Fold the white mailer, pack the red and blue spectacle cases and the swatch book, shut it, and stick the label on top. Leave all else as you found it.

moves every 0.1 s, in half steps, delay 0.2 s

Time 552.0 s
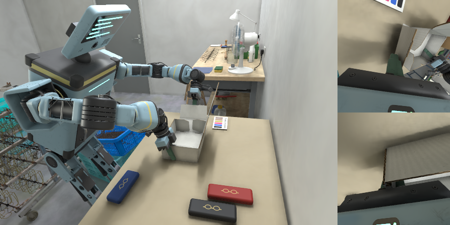C526 R495647443532594492529499596009e445559389 L526631520483582446477443421000e475585597

L484476448521500495500
L487484450521500495520
L488492454517500494500
L488498456513500495523
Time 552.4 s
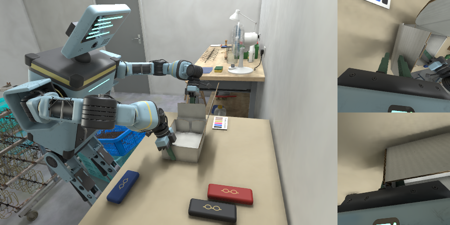C526 R495647443531594491529500596009e445559389 L522624509487590459474457414031e480581589

L489506461510500498500
L493508467508500498500
L496506480
L498502490
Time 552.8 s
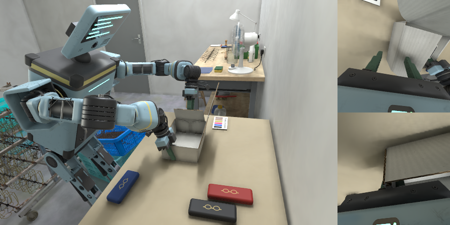C526 R495647443531595491529499596009e444559389 L520624500490594468473466410061e484580581

L499502496
hold
L499504496500500500509
L497514486504500499500
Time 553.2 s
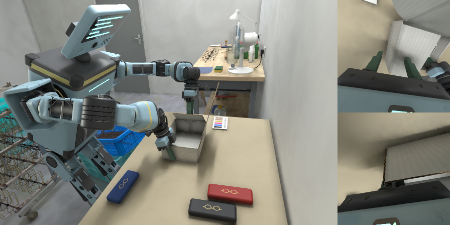C526 R495647443531595491529499596009e444559389 L519625499490595469473467409061e484580581

L494528475508502498500e509500475
L493536471512502497500
L494538475515500495492
L496542484519500494500
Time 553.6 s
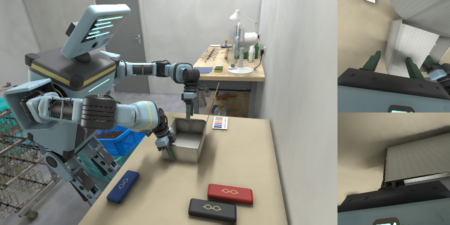C526 R495647443531595491530500595009e445559389 L518629496491596473472472408070e486580576

L498546492521500493485
L502552498521500495500
L502554500519500494500
L503552503515500484500
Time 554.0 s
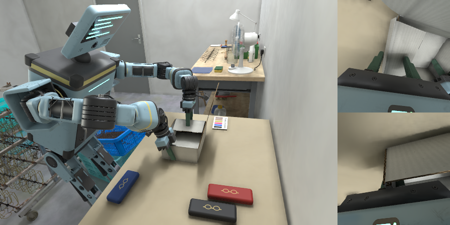C526 R495647443531595491530500596009e445559389 L517637493496599487471486405055e487582569

L504546509511498475495
L505536515504498470500
L506526519500500471494e493504532
L511510530497500476500e490496545
